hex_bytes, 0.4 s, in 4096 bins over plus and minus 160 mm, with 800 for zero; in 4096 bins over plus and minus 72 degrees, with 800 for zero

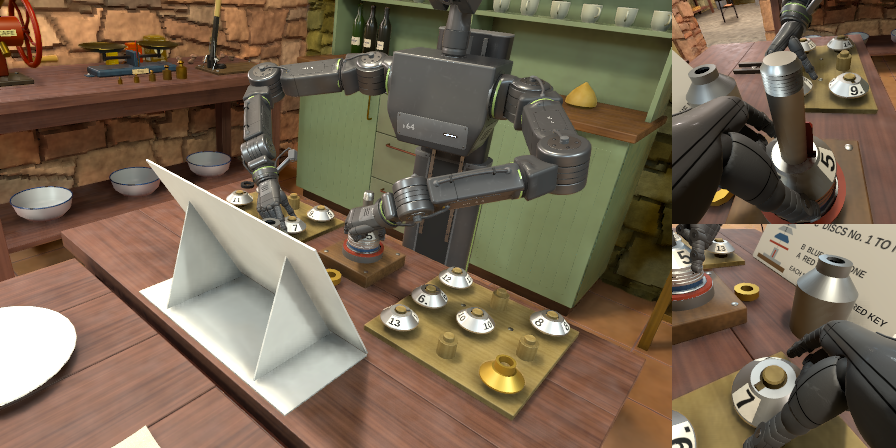R -72 552 1088, 53 85 -7, -13 0 -99, 59, tips 12 -9 104, 13 88 104, 6 37 62, -8 34 55, -18 33 50. L 100 503 970, 12 85 52, 97 0 -23, 45, tips 13 0 105, 13 -78 106, 5 -38 53, -8 -35 47, -18 -35 43. Base. Camera 1346, 3 45 89, 100 -8 0

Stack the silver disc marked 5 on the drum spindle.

80080080080080080046A8008008008008008008008008008008008008008008007F480080480080080067A7FB87E7F37FD7797F3800800800800800800800800800800800800
